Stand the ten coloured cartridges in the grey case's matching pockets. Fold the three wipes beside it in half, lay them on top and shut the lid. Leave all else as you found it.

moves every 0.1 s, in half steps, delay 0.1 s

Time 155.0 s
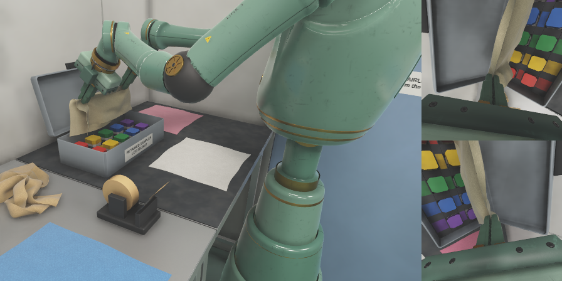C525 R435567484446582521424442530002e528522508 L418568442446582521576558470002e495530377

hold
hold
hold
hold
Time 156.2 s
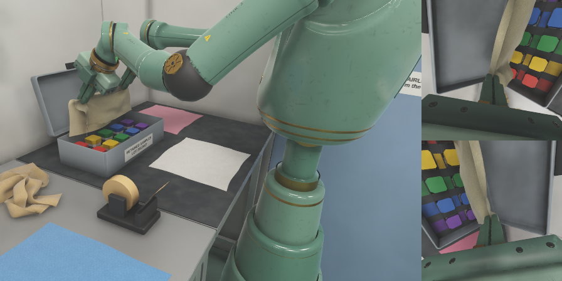C525 R434568485447582521424443530002e527522508 L417569443446582521576557470002e495530378

R481506508 L479504509502500499500
R479508509 L479508509
R483512508 L485512507
R491518505 L492520503
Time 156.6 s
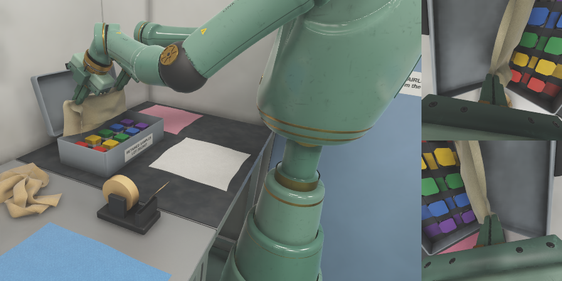C525 R429570487447582522424443531002e525519505 L412571445447582521577557470002e493527382

R502520499 L500522500
R509522495 L509522495
R518520494 L518518494
R522516493 L521514491
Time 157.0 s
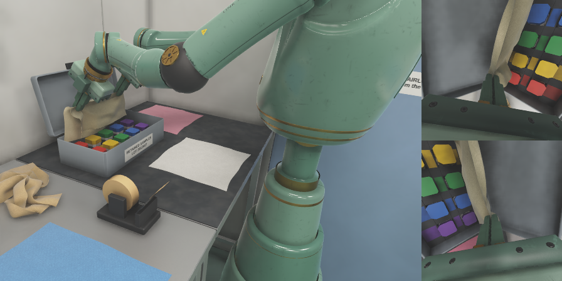C525 R430575486447582521424443531002e524520503 L413575445447582521577557470002e493527383

R524514491 L523514490
R523514490 L524516491
R521516491499500498500 L522516493
R519518492 L521518491499500498500
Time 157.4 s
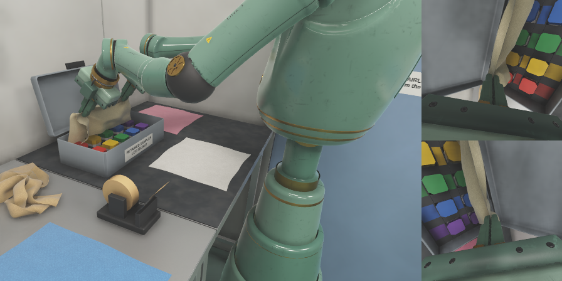C525 R435578484447582521424443531002e528523505 L418579443447582521576557470002e496531379

R519518492 L519516492
R519516492 L519516492
R519514492499500498500e508506507 L518514494499500498500
R516512495 L515514493
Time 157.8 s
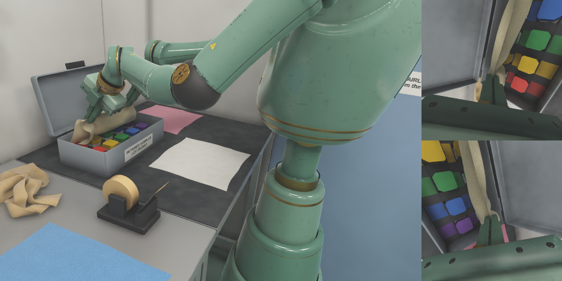C525 R439582483448583521423444531002e530526505 L422583441448583521577556470002e499533377

R512508496 L512510496
R508508497 L508506497
hold
hold
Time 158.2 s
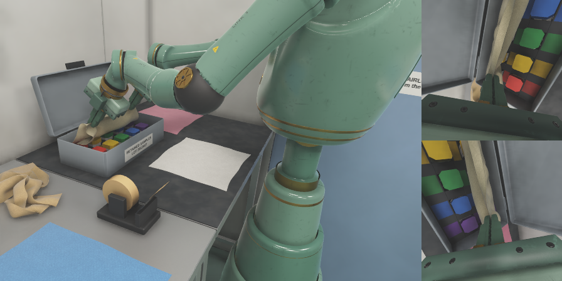C525 R441584482448583520423444531002e532527506 L424585440448583520577556469002e500534375

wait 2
R506502498 L506502498
R510506497502500499500 L510506497
R515510496500500497500 L515510496500500497500
R519512492 L518512494
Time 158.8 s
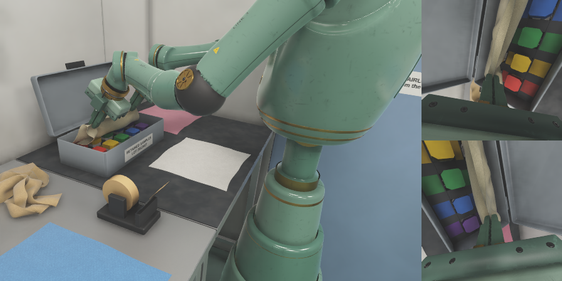C525 R442585482448583521423444531002e532528506 L425585440448583520577556469002e501535375

R522514493499500498500 L521516491
R524516491500498497500 L524518491499500498500
R525518490500498497500 L525518490
R525518490500500497500 L524518491499500498500
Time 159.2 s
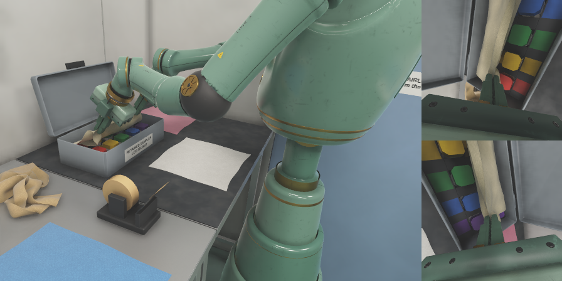C525 R446588480450584520422446531002e535530506 L429589438450584520578554469002e504537373

R524522491499500496500 L524522491499500496500
R521524491498500497500 L521522491499500496500
R518520494498500497500 L519522492499500496500
R516516495499500496500 L516518495498500497500
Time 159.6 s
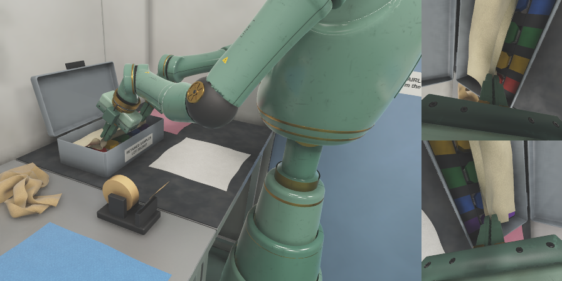C525 R451593478452585519420448531002e537533506 L434594436452585519579552469002e507539370

R512514496 L510512497
R508510497499500498500 L508510497499500498500
R503504498
hold
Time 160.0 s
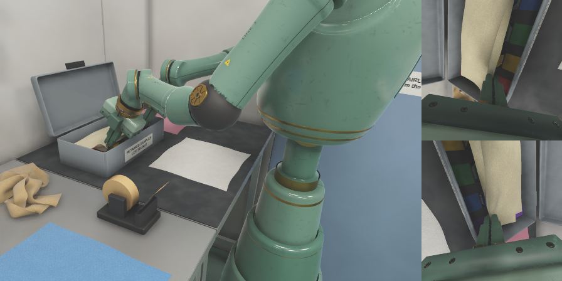C525 R454596477454587519419450532002e539534506 L437597435453586518580550468002e508540370

hold
R500498500500500500512 L500500500500500500512
hold
hold
